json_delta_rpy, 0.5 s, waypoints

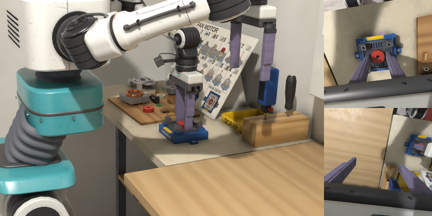R 480 -225 258, 0 0 -100, 0 100 0, 128. L 422 8 42, 0 0 -100, 0 100 0, 46. Base. Camera -267 -1302 575, 40 86 -31, 91 -42 2

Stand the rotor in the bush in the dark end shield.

{"right": {"position": {"x": 0.0, "y": 0.0, "z": -0.3}}, "left": {"position": {"x": 3.9, "y": 12.1, "z": 60.9}}, "base": {"forward": -0.1, "left": 0.0, "turn_left": 0.0}}
